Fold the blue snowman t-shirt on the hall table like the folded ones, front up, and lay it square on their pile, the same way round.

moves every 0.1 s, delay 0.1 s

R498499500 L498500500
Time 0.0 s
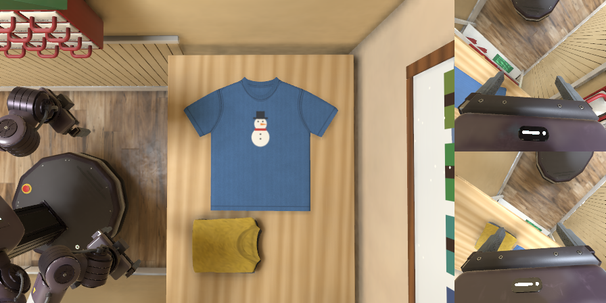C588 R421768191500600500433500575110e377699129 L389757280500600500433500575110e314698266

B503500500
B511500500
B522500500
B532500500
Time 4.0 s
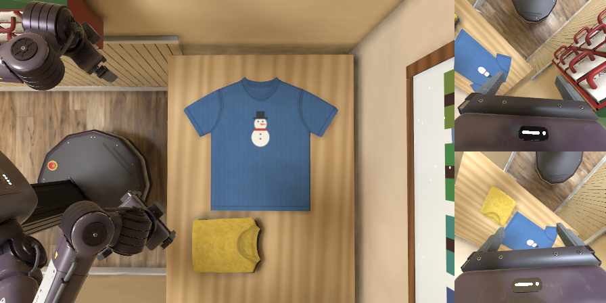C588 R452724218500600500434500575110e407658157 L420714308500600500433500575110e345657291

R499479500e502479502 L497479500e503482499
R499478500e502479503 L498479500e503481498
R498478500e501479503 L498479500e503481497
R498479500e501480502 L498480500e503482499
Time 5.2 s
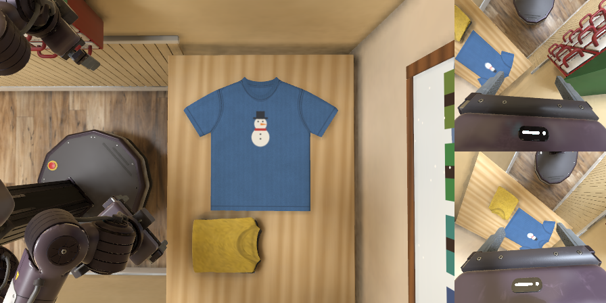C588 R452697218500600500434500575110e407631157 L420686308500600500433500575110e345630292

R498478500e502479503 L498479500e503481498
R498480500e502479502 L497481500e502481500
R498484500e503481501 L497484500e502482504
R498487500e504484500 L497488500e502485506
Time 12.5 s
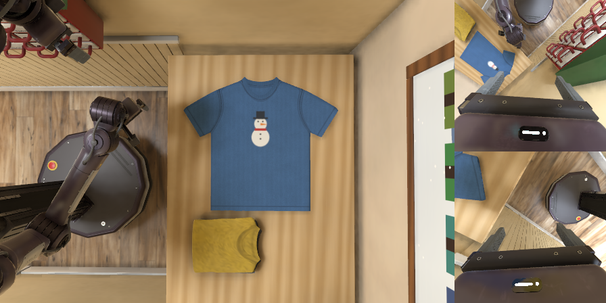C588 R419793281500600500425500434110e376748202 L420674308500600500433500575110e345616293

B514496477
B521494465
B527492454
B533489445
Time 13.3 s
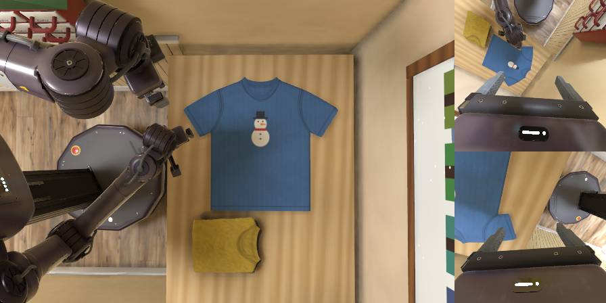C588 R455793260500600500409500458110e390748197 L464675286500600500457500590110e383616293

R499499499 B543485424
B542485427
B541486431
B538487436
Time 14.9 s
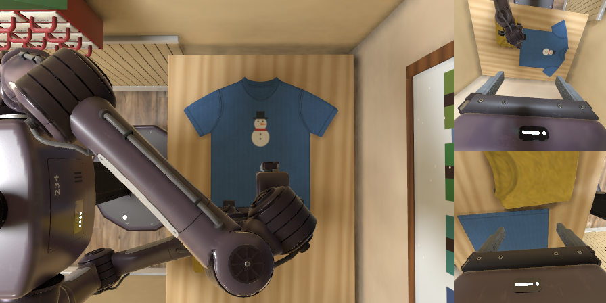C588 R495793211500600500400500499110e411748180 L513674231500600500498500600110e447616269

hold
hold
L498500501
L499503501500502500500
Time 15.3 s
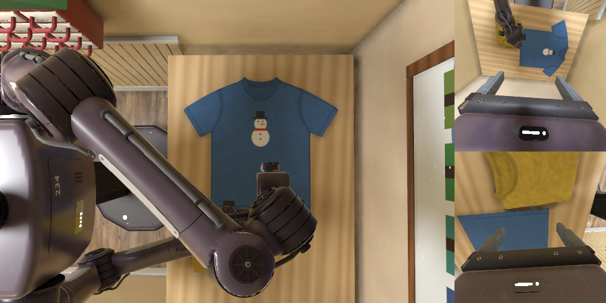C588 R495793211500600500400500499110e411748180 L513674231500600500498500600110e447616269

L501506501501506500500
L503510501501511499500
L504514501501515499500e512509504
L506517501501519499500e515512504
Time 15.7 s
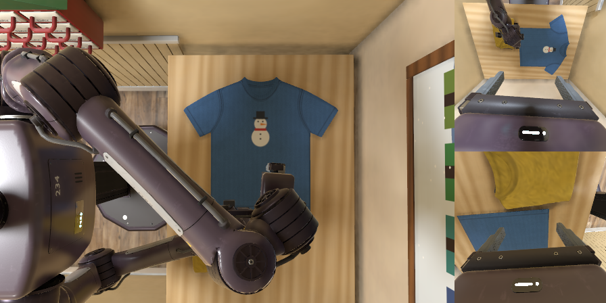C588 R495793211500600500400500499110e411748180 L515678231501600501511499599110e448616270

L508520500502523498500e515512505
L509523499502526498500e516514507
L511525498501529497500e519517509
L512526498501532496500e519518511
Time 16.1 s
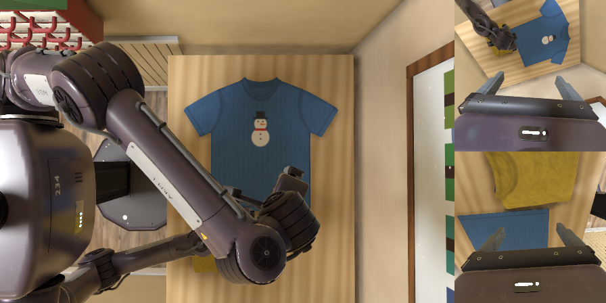C588 R495793211500600500400500499110e411748180 L519688230504600503546495589110e454621273

L513526497502534495500e519520510
L515526495502535494500e520523510
L516526494502536493500e520525511
L517525494502536492500e518527513
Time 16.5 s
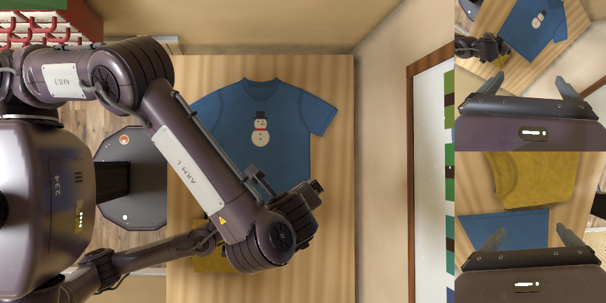C588 R495793211500600500400500499110e411748180 L526700228513599502584488553110e463629278

L517523495503535491500e517529513
L518520496504534490500e516530513
L519517497504533489500e515531514
L520515500505531488500e513531515
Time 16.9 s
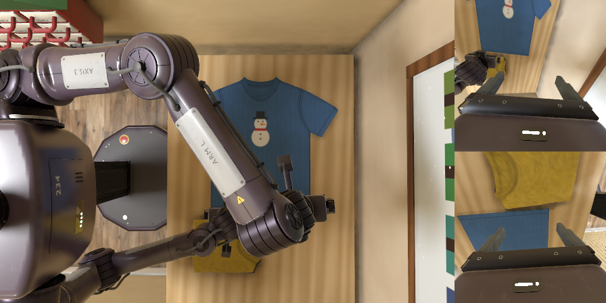C588 R495793211500600500400500499110e410748180 L535710226526597496597474502110e470641285

L521514503507528487500e511531513
L521511506508526487500e509531513
L520509509509523488500e507531512
L519508512510519488500e504530513
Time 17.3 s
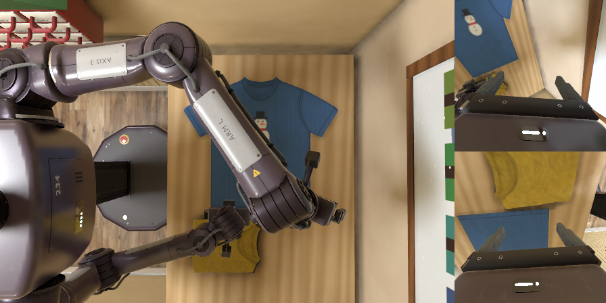C588 R495793211500600500400500499110e410748180 L546716228542590492579459455110e475658293

L517507515510516489500e503527512
L515505517511514490500e502524510
L514504518511512491500e500521510
L511504517510510493500e500520508
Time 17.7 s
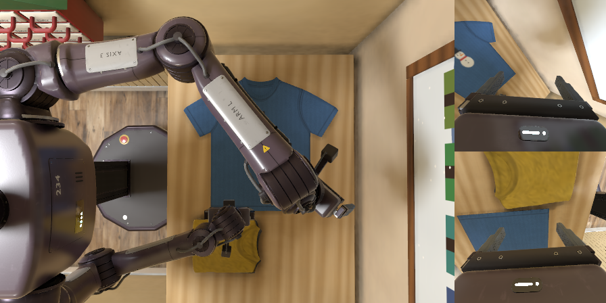C588 R495793212500600500400500499110e410748180 L553719234553585495562457434110e476667298

L509503517509507494500e499518507
L507503515508505495500e498513505
L505502512506504497500e500510504
L502501508504503498500e499508502
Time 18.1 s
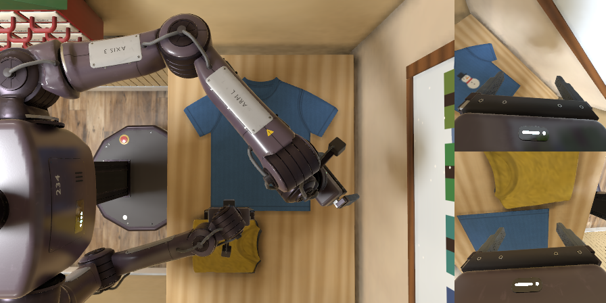C588 R495793212500600500400500499110e410748180 L558720241559580500551462423110e476674302

L501500504e500503501
L500499501501500499500e501501499
hold
hold
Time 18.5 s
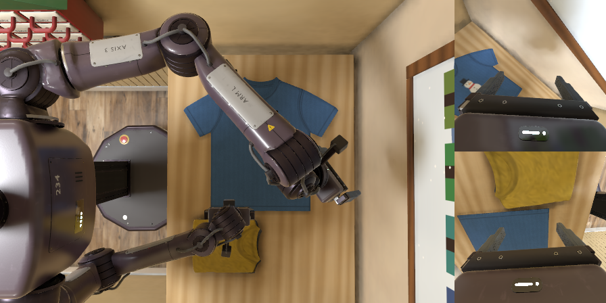C588 R495793212500600500400500499110e410748180 L559721243561579501549464421110e475676303

hold
L498499500
hold
L497498500
L496498500
hold
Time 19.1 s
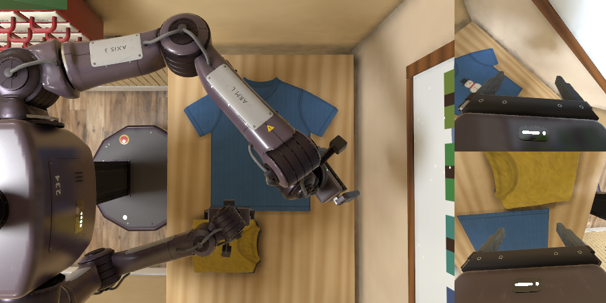C588 R495793212500600500400500499110e410748180 L558721243561579501549464421110e475676303

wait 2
L499499499
L498500496499501500500
L498501491498502499500e500508497
L497503485497504498500e499513496
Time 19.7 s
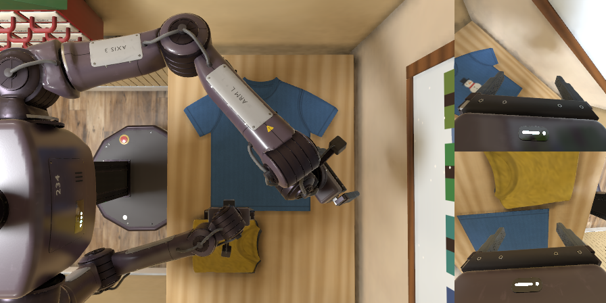C588 R495793212500600500400500499110e410748180 L558721242561579501549463421110e475676303

L497504479496505498500e500516496
L497504474495505497500e499520494
L496504471494505497500e498525493
L495503471493505496500e496528494
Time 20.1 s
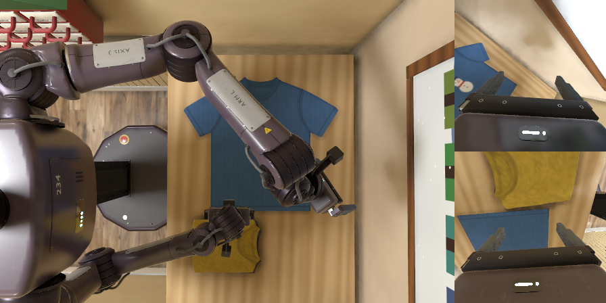C588 R495793212500600500400500499110e410748180 L557723233563577492543457420110e475683301

L495502473492504496500e494533495
L496500477491502495500e491536494
L498501484490500496500e488538494
L499502492490497497500e485539494
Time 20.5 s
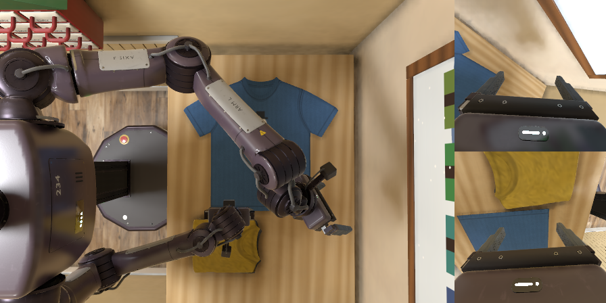C588 R495793211500600500400500499110e410748180 L556724221566572479535445424110e472697298

L500504502491494498500e481540493
L501508514492491500500e477541493
L500514526493488502500e474540493
L498522538494486505500e470538494
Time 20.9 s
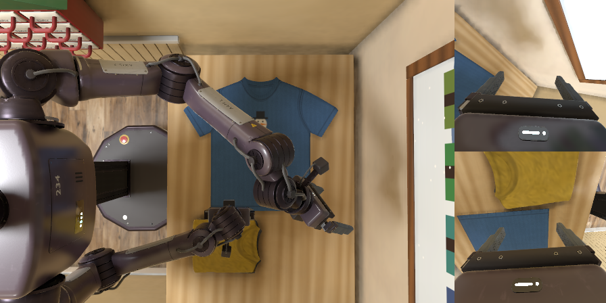C588 R495793211500600500400500499110e410748180 L557727223570567476542434437110e461720294

L494530548496484508500e468535494
L488539556497483510500e465533494
L481547562498483513500e463531494
L472552564499483516500e463526494
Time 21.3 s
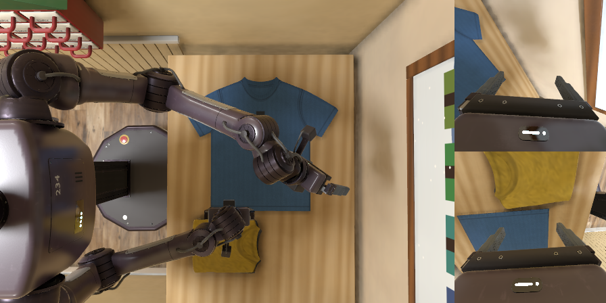C588 R495793212500600500400500499110e410748180 L554740242566574486561437452110e449732292

L463555564499483518500e463522495
L454556562499484519500e462518495
L448554559499486519500e463515496
L443550553499488519500e466512497
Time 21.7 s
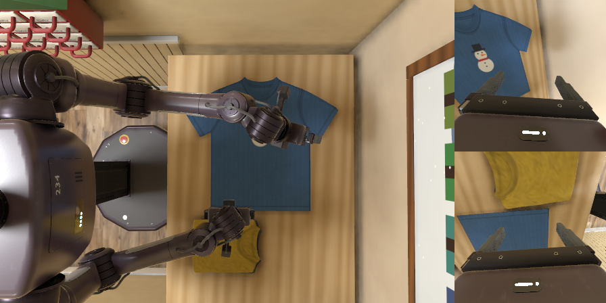C588 R495793212500600500400500499110e411748180 L539764271545589499586456472110e431743289

L442545547499489518500e469509497
L443538540499490517500e472507498
L446531533499491515500e475505499
L453524526498492513500e480503499
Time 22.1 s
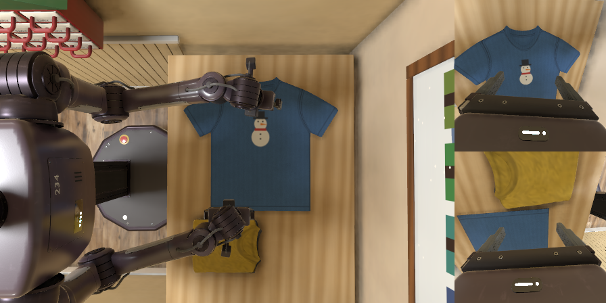C588 R495793212500600500400500499110e411748180 L514785293518598502598482489110e415748286

L461518520498494510500
L470512513499496508500
L481507508500498505500
L490503504500499502500
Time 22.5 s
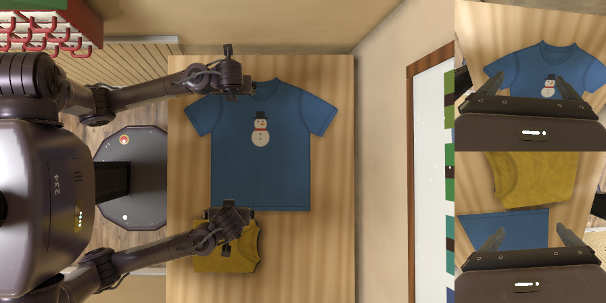C588 R495793212500600500400500499110e411748180 L496794303502600500600498498110e406749285

hold
hold
L500499499
hold
hold
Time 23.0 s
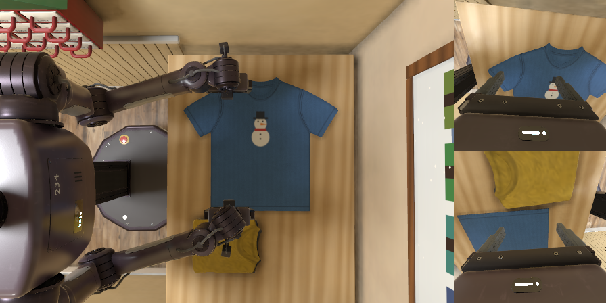C588 R495793212500600500400500499110e411748180 L494795304500600500600500499110e405749285

hold
L500499499
hold
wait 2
R500504500500500500460 L500504500500500500460
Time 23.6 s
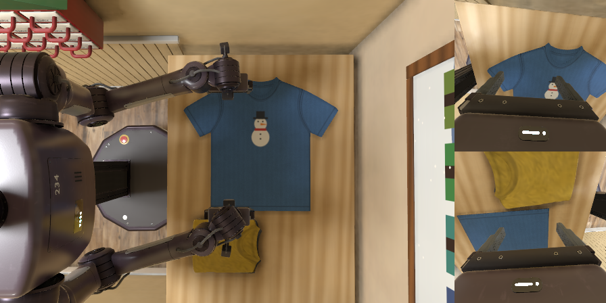C588 R495793212500600500400500499110e411748180 L494795304500600500600500499110e405749285

R501510500500500500460 L501510500500500500460
R501514501500500500460 L501513501500500500460
R501516502500500500460 L502515501
R501518501500500499467 L502517502500500500462
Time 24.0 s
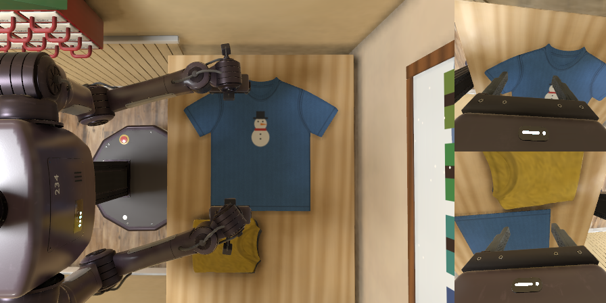C588 R495798212500600500400500499082e412748179 L495800304500600500600500499087e406749286

R501519501 L502518502
R501520502501501500500 L502518502
R502520502 L502519502501500500500
R502521502 L502519502
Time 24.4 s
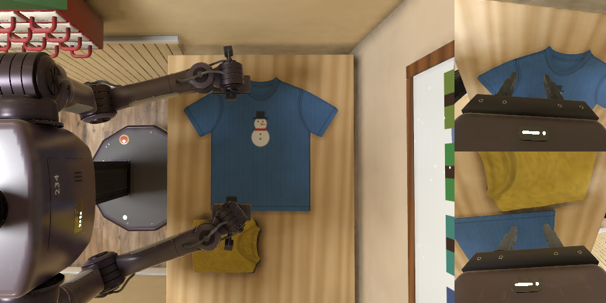C588 R496807213500600500400500500056e413748178 L496808305500600500600500499057e407748287

R501520501 L502518501
R501518501 L502517501
R501516501 L502516502
R500514501 L502513501
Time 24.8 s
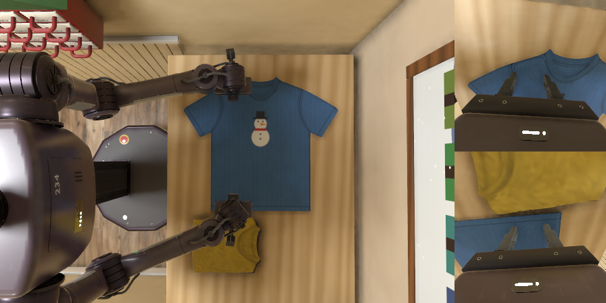C588 R497816214500600500400500500056e416748177 L498817306499600500600501499057e409748289

R500511501 L501510501
R500506500 L499505500
L499501500
L499499499
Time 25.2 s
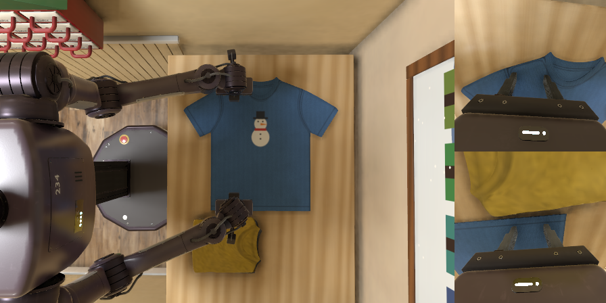C588 R498820214500600500400500500056e418747176 L498821307500600500600500499057e411748290

hold
hold
R499501500 L499500499
R499502500
R499503499 L499500500
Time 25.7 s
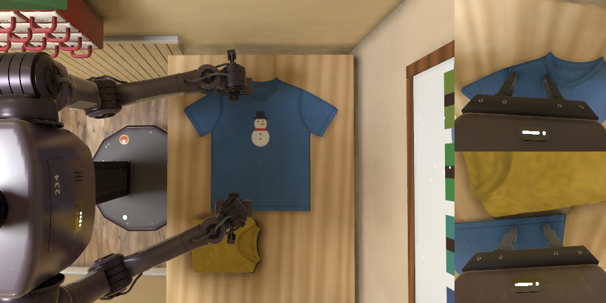C588 R498821214500600500400500500056e418747176 L498821307500600500600500499057e411748290

R499503499 L499500500
R499503499
R499502500 L499500499
R499502500
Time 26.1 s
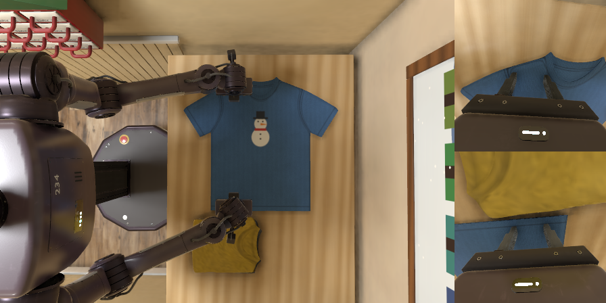C588 R498822214500600500400500500056e418747176 L498821307500600500600500499057e411748290

R499503500 L499500500
hold
hold
hold
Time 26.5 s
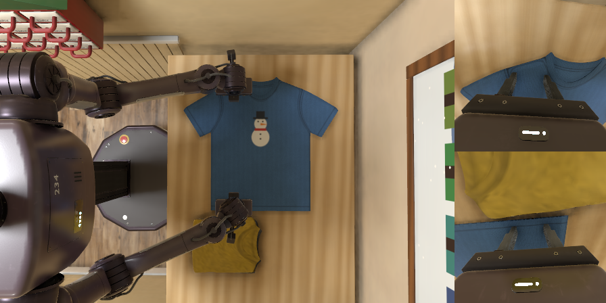C588 R498823214500600500400500500056e418747176 L498821307500600500600500499057e411748290

L500501499
R499502499 L500503499
L500504499
L500503500
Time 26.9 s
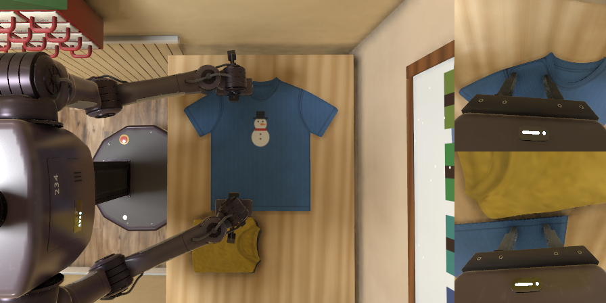C588 R498823214500600500400500500056e419747176 L498822307500600500600500499057e411748291

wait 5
L499501499
L499502499
hold
R499503500500500500495 L499502500500500500494
hold
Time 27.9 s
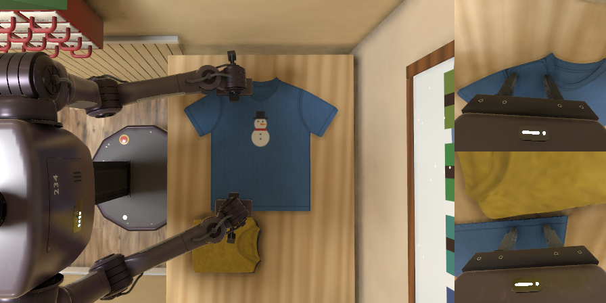C588 R498823214500600500400500500056e419747176 L498823307500600500600500499057e412748291

R499503499500500500494
hold
R499503499500500500495 L499501499500500501494
hold
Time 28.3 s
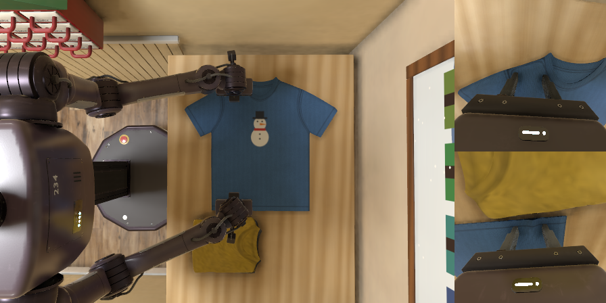C588 R498823215500600500400500500045e419747176 L498823307500600500600500499045e412748291

L499502500500500500500
hold
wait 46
R499503499500500500494 L498502499500500500494
hold
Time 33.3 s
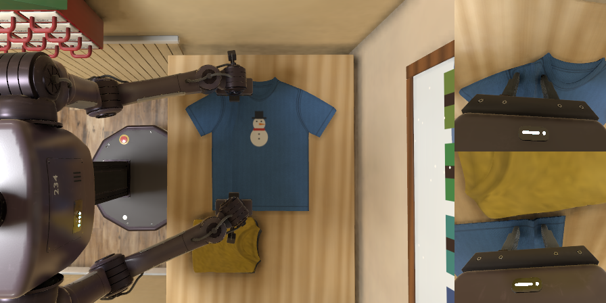C588 R498823215500600500400500500045e419747176 L498823307500600500600500499045e412748291

hold
hold
R498503499500500500494 L499502499500500501495
hold
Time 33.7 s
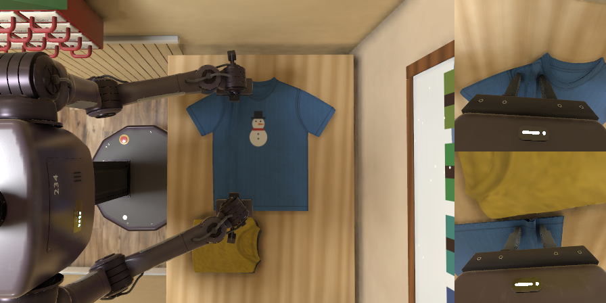C588 R498823215500600500400500500040e419747176 L498823307500600500600500499039e412748291

hold
L498502500
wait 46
R498503499500500500494 L498502500500500500494
hold
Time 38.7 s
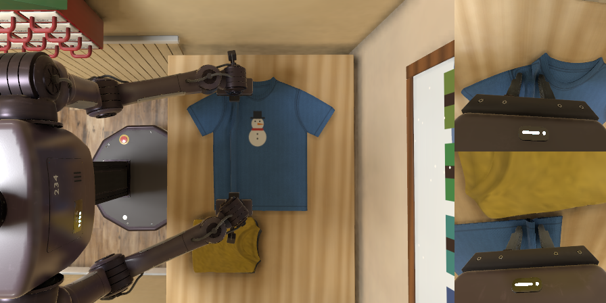C588 R498823215500600500400500500034e419747176 L498823307500600500600500499034e412748291

hold
hold
hold
hold
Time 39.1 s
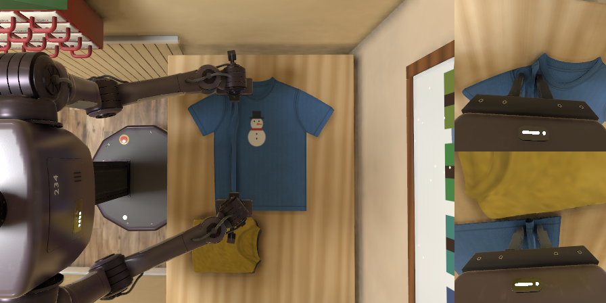C588 R498823215500600500400500500028e419747176 L498823307500600500600500499028e412748291

R499503499500500500494 L499502499500500500494
hold
hold
R499503499500501500494 L498502500500500501494
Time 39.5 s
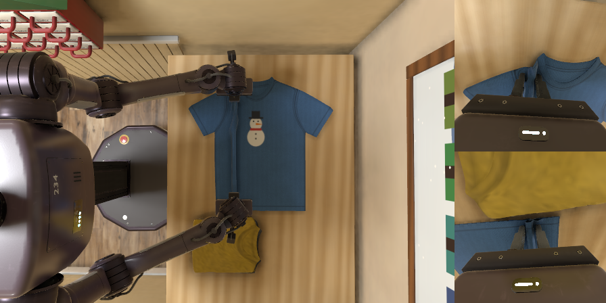C588 R498823215500600500400500500022e419747176 L498823307500600500600500500022e412748291

hold
hold
hold
R498503499499500500494 L498502499500500500495
hold
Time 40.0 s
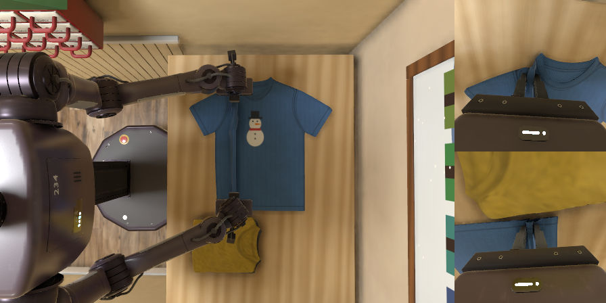C588 R498823215500600501400500501017e419747176 L498823307500600500600500499017e412748291

L499502500500500500497
hold
R499503499500500500496 L498502499500500500497
hold
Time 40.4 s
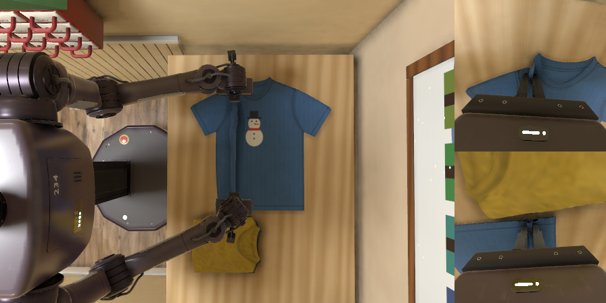C588 R498823215501600500400501501012e419747176 L498823307500600500600500499008e412748291

L498502500500500501503
hold
L499502499501500500495
hold
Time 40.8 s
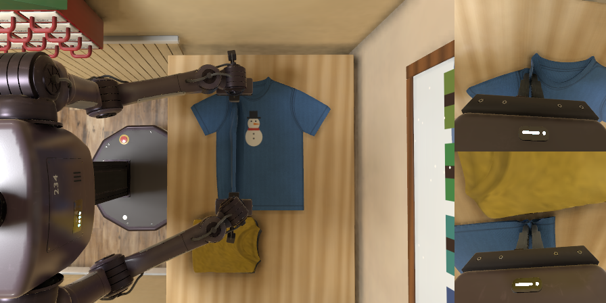C588 R498823215501600500400501501006e419747176 L498823307500600500600500499006e412748291

hold
hold
hold
hold
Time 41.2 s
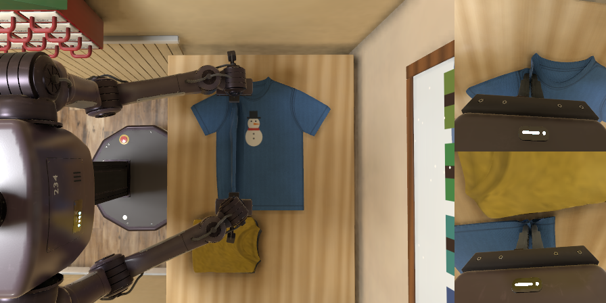C588 R498823215501600500400501501006e419747176 L498823307500600501600500499004e412748291

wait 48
R499498499501499500500 L498497500499500500500
R499493498 L499492500
R500489499500500499495 L500488500500500499500
R500487499500500498500 L501486500500500498500
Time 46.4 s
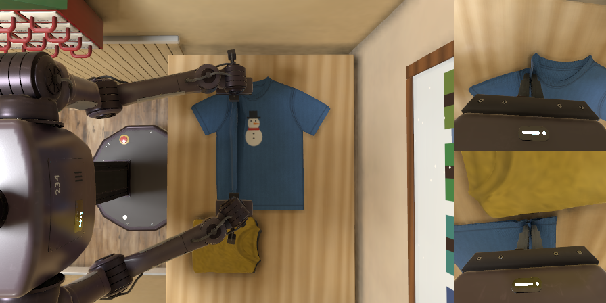C588 R498821214501600501400501500005e418747176 L499821307500600500600500499004e411748290

R501486499500500498500 L501485500500500498500
R502485499500500498500 L502484500500500498500
R504484499500500498500 L503484500500500498500
R505484499500500497500 L504484500500500497500
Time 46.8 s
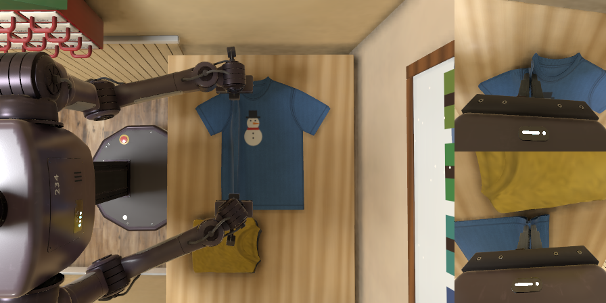C588 R499815214504600500400504500003e416748176 L500814307504600500600496499004e410748289

R505483499500500497500 L505483500500500497500
R505483499500500497500 L506483499500500497500
R506483499500500497500 L507482499500500497500
R507482499500500496500 L507482500500500497500
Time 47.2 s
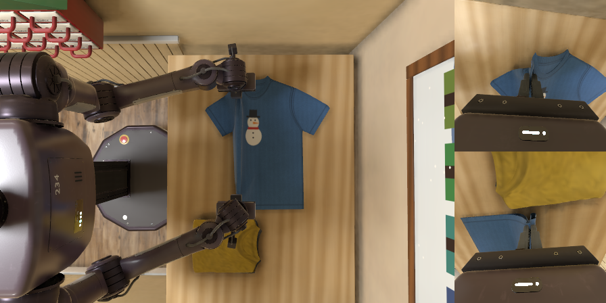C588 R502807214508600501400508500003e416748175 L502807307508600499600492499004e410748288

R508482499500500496500 L508482500500500496500
R508483499500500497500 L508482500500500496500
R508483499500500497500 L508482500501500496500
R508482499500500496500 L508483500501500496500
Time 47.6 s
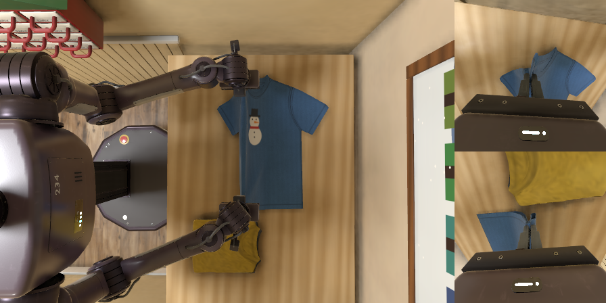C588 R506800214513599501401513500003e417748175 L506799307513599499599487499004e411748286

R508483499500500496500 L508484500500500497500
R509484499500500496500 L508483500500500497500
R509485499500500497500 L508484499500500497500
R508486499500500497500 L509486499500500497500
